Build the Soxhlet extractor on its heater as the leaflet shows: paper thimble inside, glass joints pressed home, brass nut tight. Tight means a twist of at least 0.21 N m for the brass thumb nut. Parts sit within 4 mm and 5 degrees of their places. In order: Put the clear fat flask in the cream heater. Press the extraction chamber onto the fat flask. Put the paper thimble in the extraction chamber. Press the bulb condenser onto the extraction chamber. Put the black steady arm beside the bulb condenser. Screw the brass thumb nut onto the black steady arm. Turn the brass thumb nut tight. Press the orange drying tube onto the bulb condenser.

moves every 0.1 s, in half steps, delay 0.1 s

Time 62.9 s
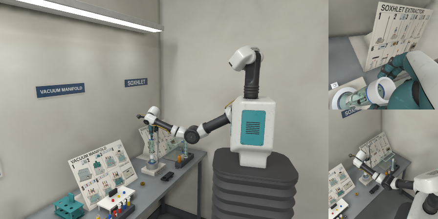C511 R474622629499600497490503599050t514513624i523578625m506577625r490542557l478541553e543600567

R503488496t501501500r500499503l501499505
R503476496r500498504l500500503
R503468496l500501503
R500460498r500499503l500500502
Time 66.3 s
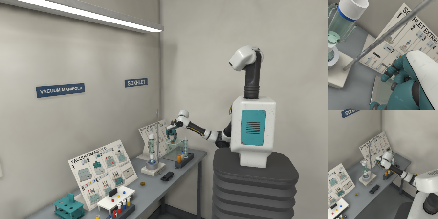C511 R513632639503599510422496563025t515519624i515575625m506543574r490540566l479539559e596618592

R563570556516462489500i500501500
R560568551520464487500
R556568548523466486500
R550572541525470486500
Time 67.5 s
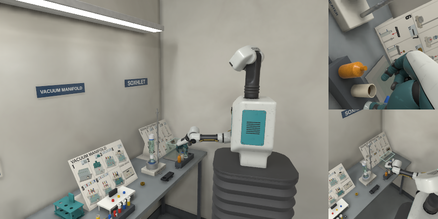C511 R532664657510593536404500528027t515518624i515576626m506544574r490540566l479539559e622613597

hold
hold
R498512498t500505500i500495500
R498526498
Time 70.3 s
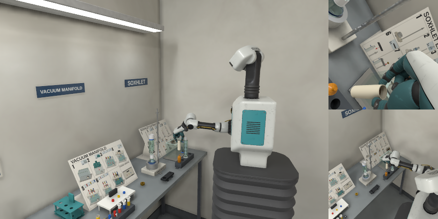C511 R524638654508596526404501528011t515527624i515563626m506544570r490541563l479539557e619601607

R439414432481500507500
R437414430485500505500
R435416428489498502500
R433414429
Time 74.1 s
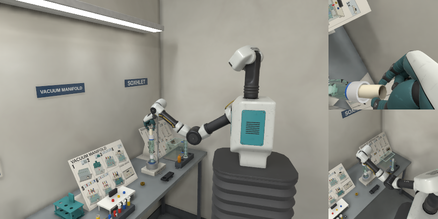C511 R473608628513593535404503528012t515526625i515563626m506544570r490541563l479539557e547603571

R502530498
R502518498
hold
hold
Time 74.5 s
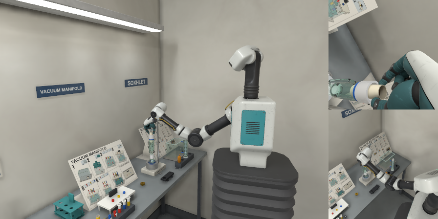C511 R473614628513593535404503528012t515526625i515563626m506544570r490541563l479539557e549606570

hold
Rt500502500i500499500
Rt501500500i500499500
Rt500498500i500502500
Rt500495500i500504500
Rt500494500i500509500m500500501r500500501l500500501
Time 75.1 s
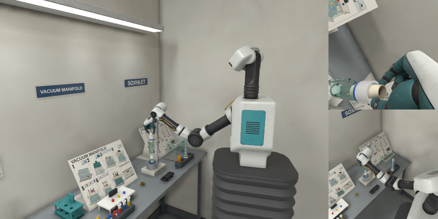C511 R473614628513593535404503528013t516525625i515563626m506544570r490541563l479539557e549606570

Rt500498500i500506500m500500502r500500502l500500502
Rt500501499i500503499m500500502
Rm500500502r500500502
R501494496t499501500m500500502l501500501
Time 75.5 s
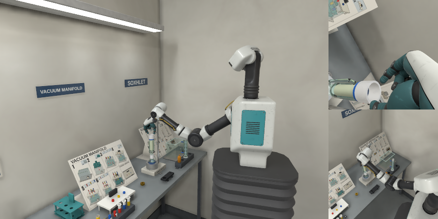C511 R473614628513593535404503528020t516522624i515570625m506544572r490541564l478539559e549606570

R501488496
R501484496
R502480498
R502482498
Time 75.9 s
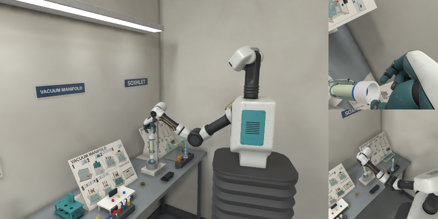C511 R473613628513593535404503528019t515523625i515571625m506544574r490541566l479539559e549605570

hold
hold
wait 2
Rt500497501i500505502m499500505
Rt500486501i502516502m499503521
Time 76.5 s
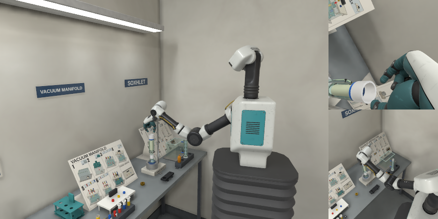C511 R473611628513593535404503528020t515523625i515571625m506544574r490541566l479539559e548605571

Rt500474500i505525500m498525542
R501496496t500471498i507527498m498548543
Rt500479497i506518497m501556526
Ri504509498m502535507
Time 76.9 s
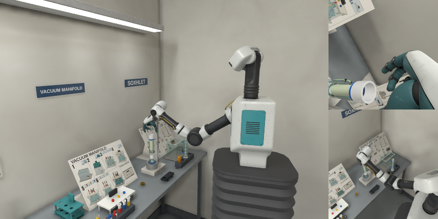C511 R473611628513593536404503528069t515498625i520597626m504567617r490541566l479539559e548605571

Rm502518500
hold
hold
hold
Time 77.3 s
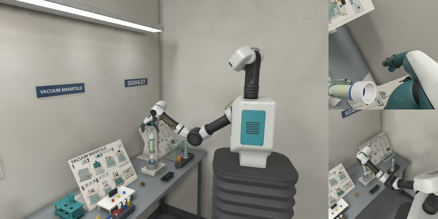C511 R473611628513593536404503528096t515488623i524606624m506605625r490541566l479539559e548605571

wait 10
R511486494495506503500t500504501i500497501m500497500
R524478492492514509500t500517501i500485501m500487500
R541472489487522514500
R553474487483528515500t500512500i500489500m500488500
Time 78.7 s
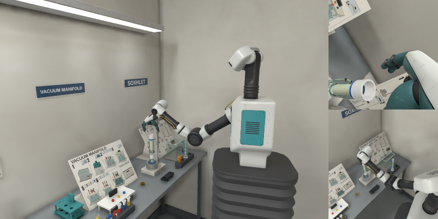C511 R475609627512594532405501533082t515499624i524595626m506598625r490541566l479539559e549605571

R561476488483532517500t500506500m500489500
R566484491483536515500t500504500i500495500m500495500
R570494496483536513500i500496500m500496500
R573500503484538511500t500503500i499500500m500499500
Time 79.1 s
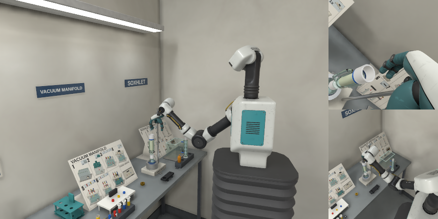C511 R486606625506598519415495552064t515508624i524587626m506587625r490541566l479539559e556610574

R573504513486538510500t501509500i499498500m500496500r500500499l500500499
R571506523488540510500t501500500i500498500m500499500r500500501l500500501
R567508532490540508500t500498500
R562510541493540507500l500500501
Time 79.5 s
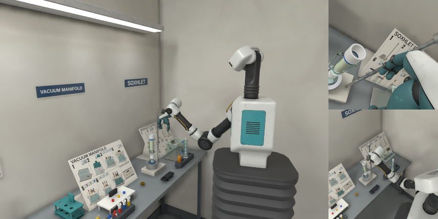C511 R499608628502600509431495572057t516512624i523585626m506584625r490541566l479539560e566615580

R558512549493542505500
R558512553495542503500t500499500
R557512555496542501500
R557512559496542501500
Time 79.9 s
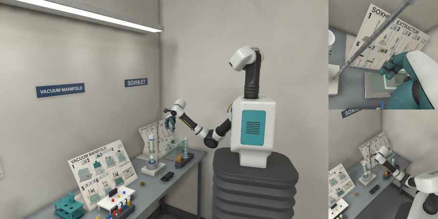C511 R510611637501600504452496588060t515509624i524585626m506585625r490541566l479539560e577615589

R557512559498542502500
R556512561498542502500
R556514561498540502500
R554514560498540502500
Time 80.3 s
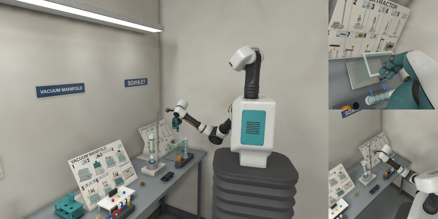C511 R522614650500600501481499598060t515509624i524585626m506585625r490541566l479539560e589610598

R556516561500542500500
R556518561500542500500
R557522559500542500500
R555528558500540500500
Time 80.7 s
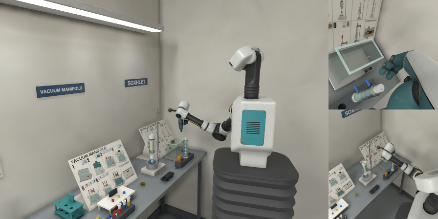C511 R531618660500600500504500600060t515509624i524585626m506585625r490541566l479539560e594607602

R548542549500536500500
R536554537500528500500
R521554518500516500500
R509544506
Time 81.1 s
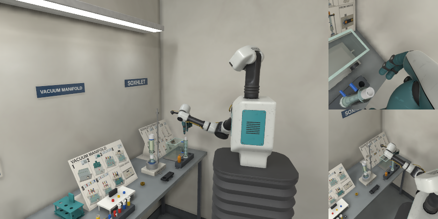C511 R540627670500600499526501597060t515509624i524585626m506585625r490541566l479539560e598605605

R502524498
hold
hold
hold
hold
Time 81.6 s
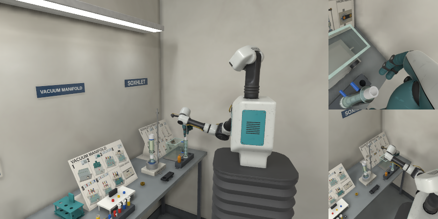C511 R540631670500600500527500596060t515509624i524585626m506585625r490541566l479539560e599607603

hold
R498496498
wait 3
R499514496t500505500i500495500m500495500
R499532496
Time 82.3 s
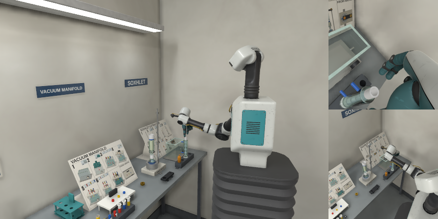C511 R540631670500600500527500596060t515509624i524584626m506585625r490541566l479539560e599607603

R501550496t500505500i500495500m500495500
R503550496t500504500i500495500m500495500
R501546496t500504500i500495500m500495500
R500534498t500504500i500495500m500495500
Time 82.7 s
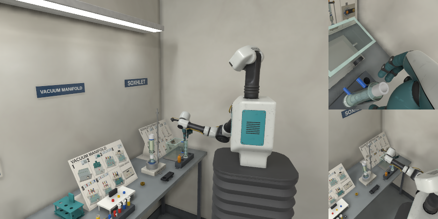C511 R540641670500600499527501596047t515515624i524577626m506577625r490541566l479539560e599610601

R500518498t500504500i500494500m500495500
Rt500504500i500494500m500495500
Rt500504500i500494500m500495500
Rt500504500i500494500m500495500
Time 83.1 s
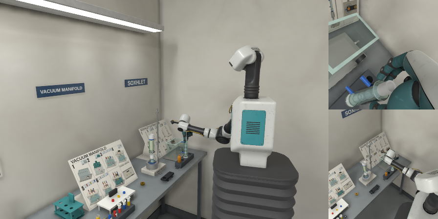C511 R540644670500600500527500596035t515520624i524570626m506571625r490541566l479539560e599612599

Rt500504500i500494500m500495500
Rt500499500i500499500m500495500
Rt500506499i499496499m500498499r500500499l500500499
Rt501519495i499491497m500494497r500500497l500500497
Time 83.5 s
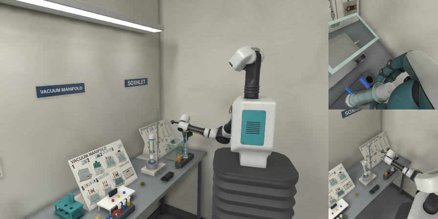C511 R540644670500600500527500596031t515520625i524567626m506566626r490541566l479539560e599612599

Rt502530491i498486495m500490495l501500497
Rt503528492m500489496r500500497
Ri498485496m500488496r500500497l501501497
R501496496t503528491m499487495r500500497
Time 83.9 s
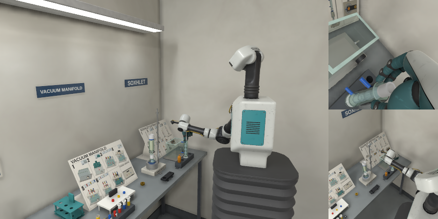C511 R540644670500600500527500596028t515523624i524566625m506567625r490541562l479540556e599612599

Ri498484495r500500497l500500498
R500484498t504529491r500500497l500500498
R500460498l500500498
R501434496t504530490r500501497l500501498
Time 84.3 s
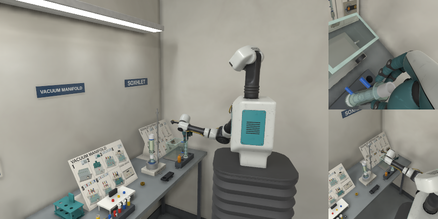C511 R540642670500600500527500596027t515523624i525565626m505566625r490540559l479540553e599611600

R499414492500496498500i497484494m500486494l500501498
R494404479498488498500t504531489i497483494
R482394462499474496500r499501499l500501499
R469398448499464496500
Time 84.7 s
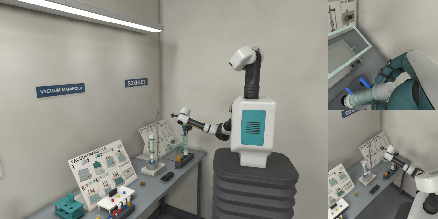C511 R539628668501600499523500597027t515523624i525565625m506566625r490541557l478541551e599607603

R457404444500458498500
R451416445500456502500
R447422446499454504500
R446426448501454506500
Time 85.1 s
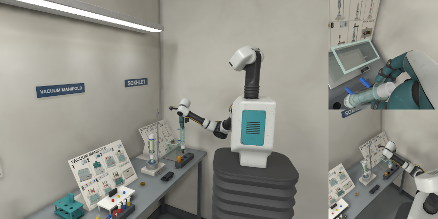C511 R531612658502600500496500600027t515524624i525565625m506566625r490542556l478542551e596605605

R446426450501456506500
R448428450503456507500
R446428450501456506500
R444428450503456509500
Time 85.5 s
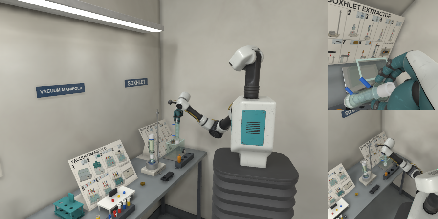C511 R521599649498600502467498594027t515524624i525565625m506566625r490542556l478542551e589603604

R444430452503456509500
R444432452503456509500
R443432454503456507500
R439432455503458507500
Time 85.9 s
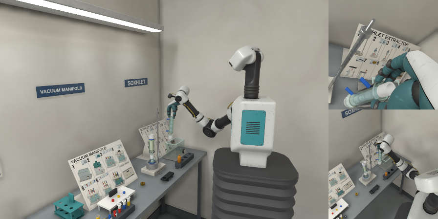C511 R509585640492600502439494579027t515524624i525565625m506566625r490542556l478542551e575600601

R435432456503456507500
R428434459501456504500
R419432464502456500500
R410434470501458494500t505531489r500501499
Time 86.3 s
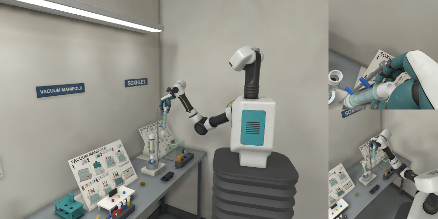C511 R495573633490599501420491559027t515524624i525565625m506566625r490542556l478542551e559592596

R401438475502460488500
R403454477503462484500
R412480481503468484500
R438506485500476486500
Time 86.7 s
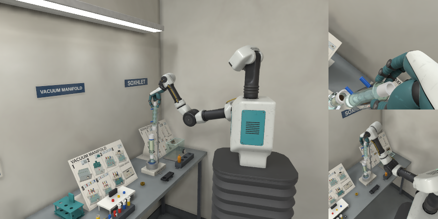C511 R479565629498600500408498539027t516524624i525566626m506566625r490543556l478542551e544579588

R469528493
R494530497
hold
R504502499502500502500
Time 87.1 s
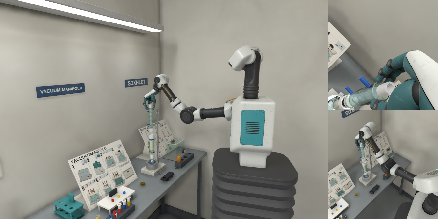C511 R473570628503600500405503532027t516524624i525566626m506566625r490543556l478542551e539573584

hold
hold
hold
hold
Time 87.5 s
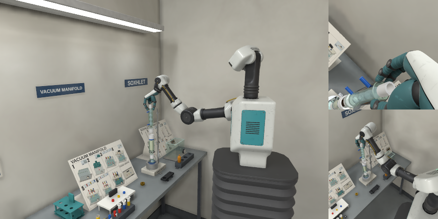C511 R473570628502600500405502532027t516524624i525566626m506566625r490543556l478542551e540574584

hold
hold
hold
R505496497
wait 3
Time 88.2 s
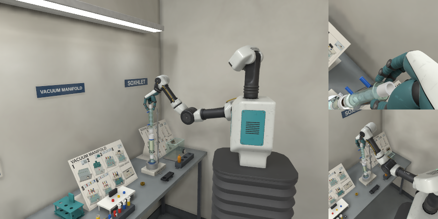C511 R474570628502600500405502532027t516524624i525566626m506566625r490543556l478542551e540575585

R503504496500496500500
R503514496500494500500
hold
R503504496500498502500
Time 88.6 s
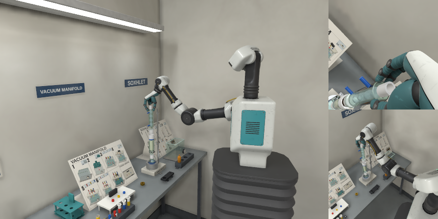C511 R474572628502600500405502530027t516524624i525566626m506566625r490543556l478542551e541576585

hold
hold
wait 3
R502498498
R502500498
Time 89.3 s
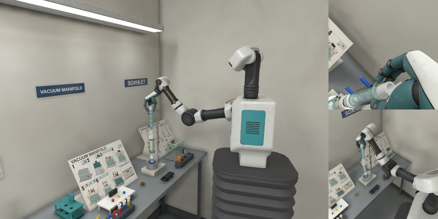C511 R474573628502600500404502529027t516524624i525566626m506566625r490543556l478542551e541577585

R502502498
R503504496i496482494m500487495
R503504496
R503504496
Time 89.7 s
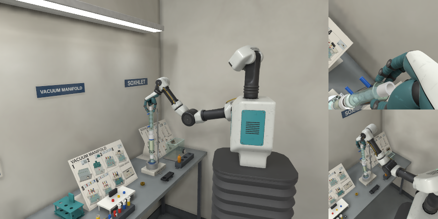C511 R474574629502600500404502529027t516524624i524566626m506566625r490543556l478542551e542578585

R503504496
R503504496
R503502496
hold
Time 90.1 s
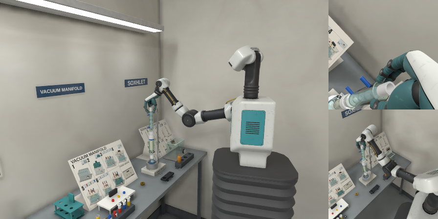C511 R474575628502600500404502529027t516524624i523566626m506566625r490543556l478542551e542579585

hold
hold
R503498496
R503502496
R501508496
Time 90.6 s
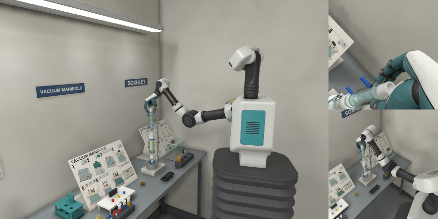C511 R474576628502600500404502529027t516524624i523566626m506566625r490543556l478542551e542580586

R500508498t502531490
R500508498
R503508496
R503510496
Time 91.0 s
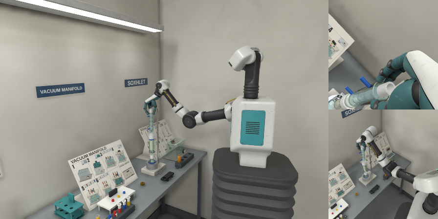C511 R474579629502600500404502529027t515524624i523566626m506566625r490543556l478542551e543581586

R503510496
R503508496
R503508496
R503508496
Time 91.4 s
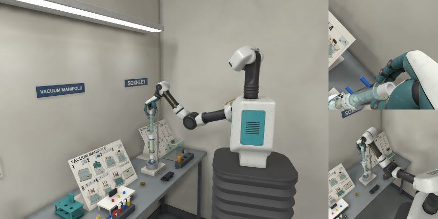C511 R474581629501600500404501529027t515524624i523566626m506566625r490543556l478542551e544583586

R503512496
R503516496
R500520498
R500526498
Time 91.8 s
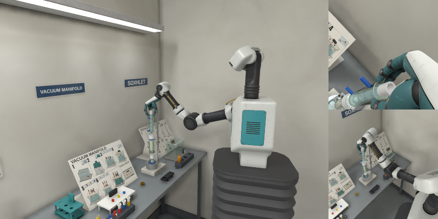C511 R474581628500600501404500529027t515524624i523566626m506566625r490543556l478542551e544584586

R500530498
R500534498t503531489i498483494
R498498500500500498500
hold
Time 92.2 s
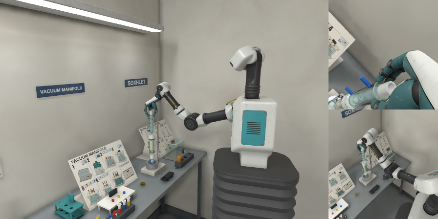C511 R474581628500600501404499529027t515524624i523566625m506566625r490543556l478542551e545585586

hold
R501500496
hold
hold
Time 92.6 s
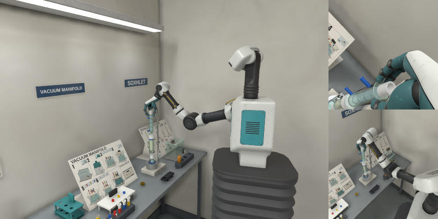C511 R473581629501600501404501529027t515524624i524566625m506566625r490543556l478542551e544584586

R503496496
hold
hold
hold
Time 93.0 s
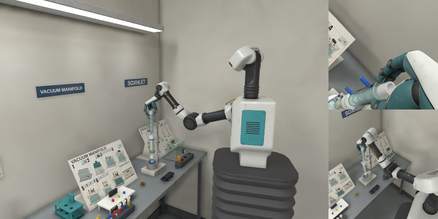C511 R474581629501600501404501529027t515524624i524566625m506566625r490543556l478542551e544584585

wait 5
Rt503529490i498484495
R503498496500500500500t501515497i499492498m500493498
R503500496498500498500t500499500i500501500m500501500
Rt500498500i500502500m500502500
Rt500496500i500504500m500504500
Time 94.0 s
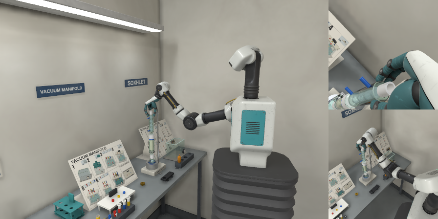C511 R474581629502600500404502529030t515522624i524567626m506568625r490543556l478542551e544584585

Rt500491500i499511500m500510500r500499502l500499502
Rt500492500m500510500r500499504l501498503
Rt500497500i500506500m500506500r500497505l501498505
Rt500501500r500499506l500499503
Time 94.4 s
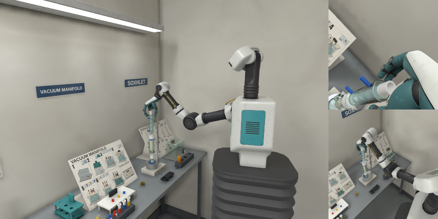C511 R474582629502600500404502529049t515514624i523578626m506578625r490541560l479540554e544583585

Rr500500504
R501496496r500501503l500500502
Rr500500502
Rr500500502
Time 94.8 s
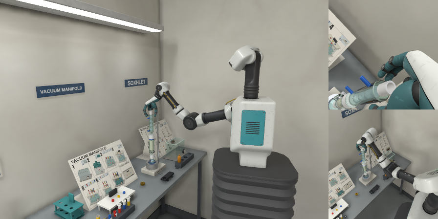C511 R474582629502600500404502529048t515515624i524578626m506578625r490541564l478539557e544583585

Rl501500502
Rr500500501
hold
R503484496t500491500i500509500m500509500l500500501
R503462496
R501438494
